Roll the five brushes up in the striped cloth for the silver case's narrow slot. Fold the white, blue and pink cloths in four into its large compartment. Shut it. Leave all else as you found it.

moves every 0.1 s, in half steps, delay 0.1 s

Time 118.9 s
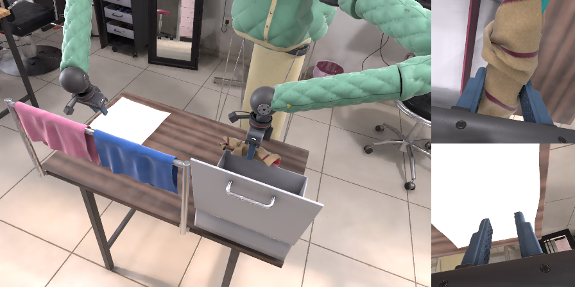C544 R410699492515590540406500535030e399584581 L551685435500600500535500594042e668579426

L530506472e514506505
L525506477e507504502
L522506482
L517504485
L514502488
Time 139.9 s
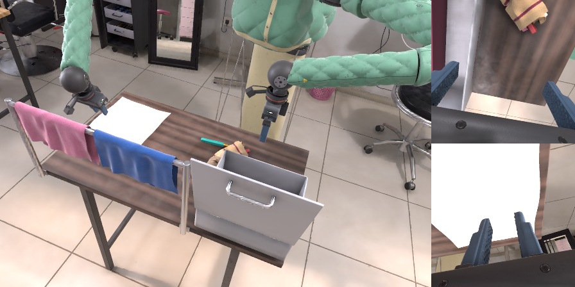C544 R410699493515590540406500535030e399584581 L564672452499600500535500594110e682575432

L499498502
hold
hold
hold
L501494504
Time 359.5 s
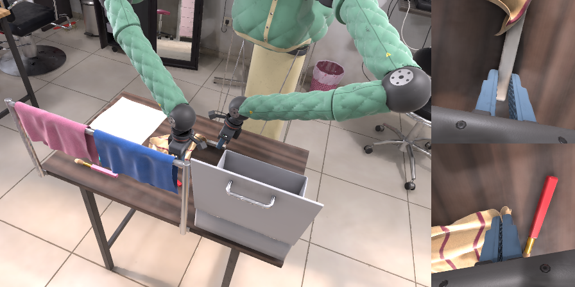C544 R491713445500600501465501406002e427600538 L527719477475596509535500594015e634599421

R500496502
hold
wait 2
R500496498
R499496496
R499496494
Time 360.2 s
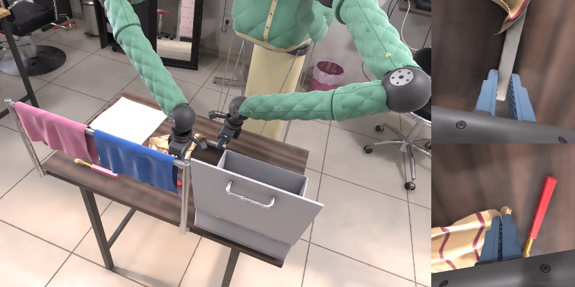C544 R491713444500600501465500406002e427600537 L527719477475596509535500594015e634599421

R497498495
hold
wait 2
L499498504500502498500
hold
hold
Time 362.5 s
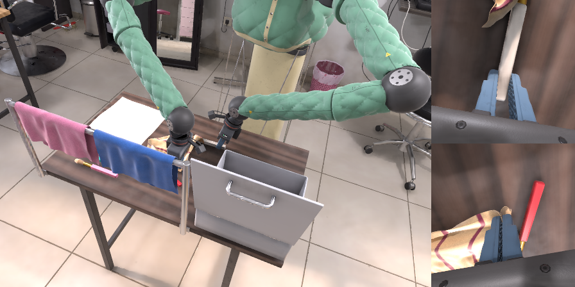C544 R490713441500600501465501406002e429601536 L527719477475597509534500594015e634599420

hold
hold
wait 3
R497496495
R496496493
R496496491
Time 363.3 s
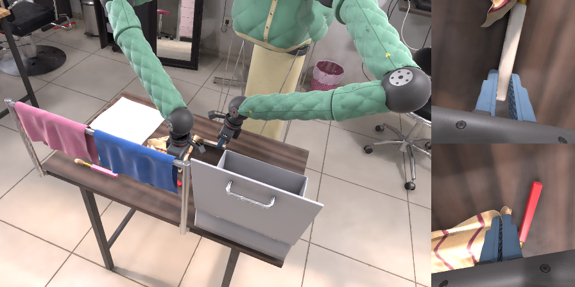C544 R490713440500600501465501406002e429601535 L527719476475597508534500594015e634599421

R496496493
R497496495
hold
hold
hold
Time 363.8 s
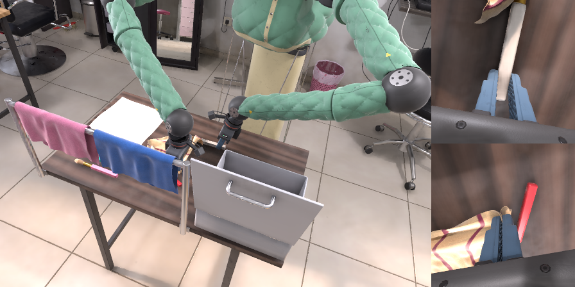C544 R489714439500600501465501406002e430602535 L527719476475597508533501594015e634599421

hold
hold
hold
R497494495
R496494493
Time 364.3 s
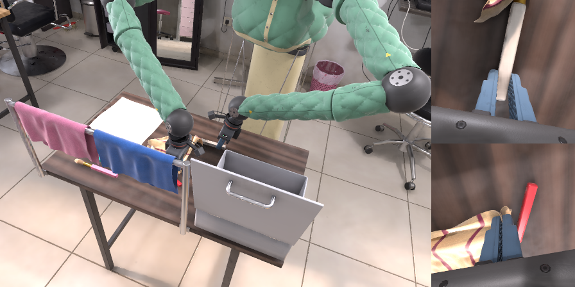C544 R489714439500600501465501406002e430602535 L527719476475597508533501594015e634599421

R498494490
R498496490
hold
hold
R497494497
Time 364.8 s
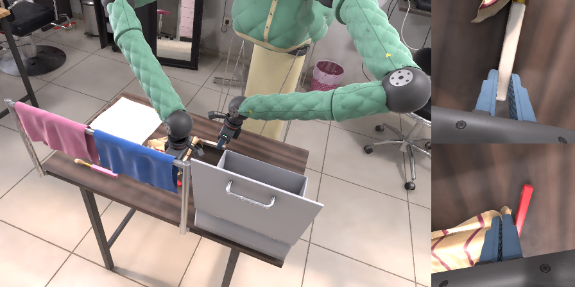C544 R489714437500600501465501406002e430602534 L527719476475597508533501595015e634599421

hold
hold
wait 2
R499494494
R498494490
R497494488
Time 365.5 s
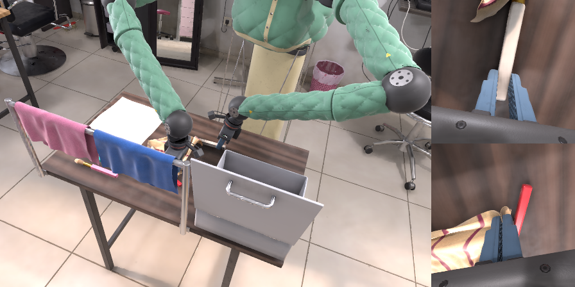C544 R489714437500600501465501406002e430602534 L527719476475597508533501595015e634599421

R496494491e514508488
R496494493e512506491
Re509506494
L503500512
hold
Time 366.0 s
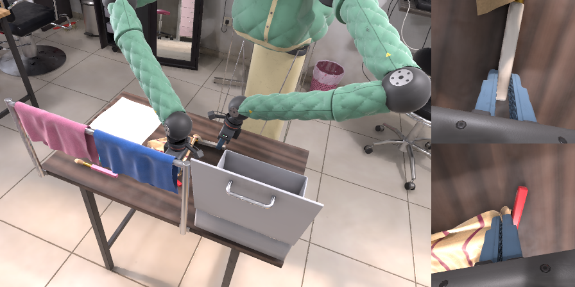C544 R489713435500600502465502406002e431602533 L527719476475597507532501595015e634599421

hold
hold
hold
hold
hold
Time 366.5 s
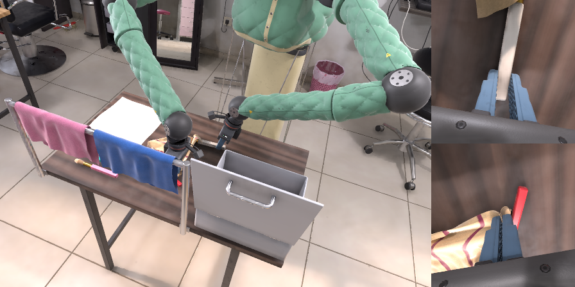C544 R489714435500600502465502406002e431602533 L527719476475597507532501595015e634599421

hold
hold
hold
hold
hold
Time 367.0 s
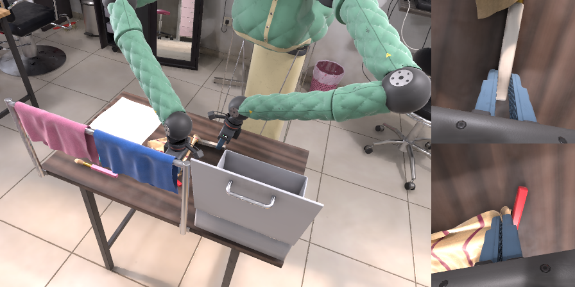C544 R489714435500600502465502406002e431602533 L527719476475597507532501595015e634599421

hold
hold
hold
hold
hold
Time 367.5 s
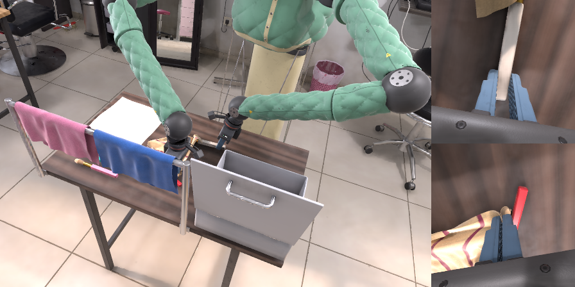C544 R489714435500600502465502406002e431602533 L527719476475597507532501595015e634599421

hold
hold
hold
hold
hold
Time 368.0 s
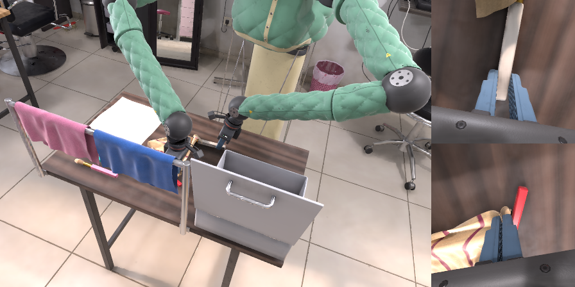C544 R489714435500600502465502406002e431602533 L527719476475597507532501595015e634599421

hold
hold
hold
hold
hold
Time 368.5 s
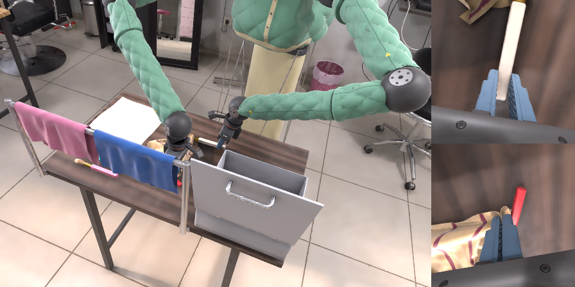C544 R489713435500600501465501406002e431602533 L527719477475597509534500594015e634599420

hold
hold
hold
hold
hold
hold
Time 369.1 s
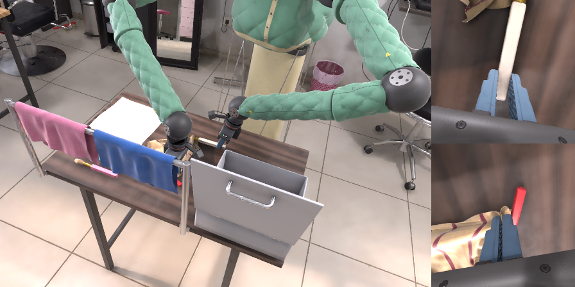C544 R489713435500600501465501406002e431602533 L527719477475597509534500594015e634599421

hold
R501496512 L501500504
R504496524 L501502504
R506496531 L501502504
R508496533 L501502504
R508496531 L501502504
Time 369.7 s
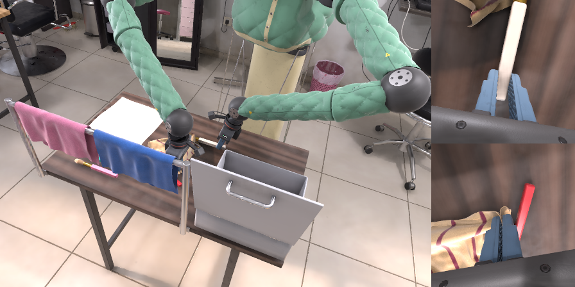C544 R489713439500600500465500406002e429601535 L527719477476597509535500594015e634599421

R506498525 L501502504
R504498516e502502500 L500502502
hold
hold
hold
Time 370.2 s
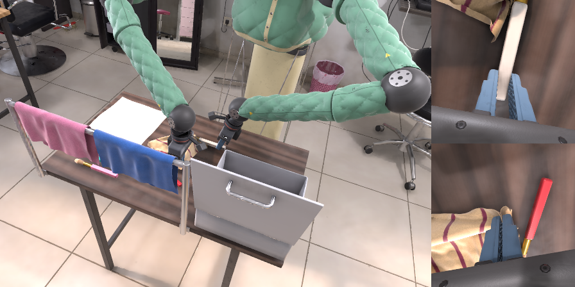C544 R491713443500600500465500406002e427600537 L527720477475596509535500594015e634599421

hold
L501498504500500498512
hold
hold
hold
hold
